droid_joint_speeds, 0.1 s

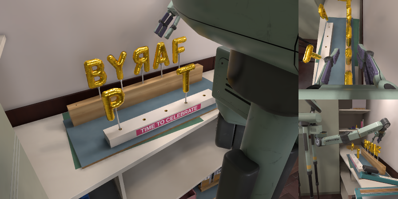R joints 47 100 -68 43 -54 112 -81, 806 -135 290, -6 67 -74, 100 8 0, 51. Torso joints 608. Camera 2 301 544, 78 -34 -53, -43 -90 -6

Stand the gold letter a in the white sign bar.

[0.03, -0.10, -0.02, 0.14, -0.02, -0.09, 0.02, 0.60, -0.001]
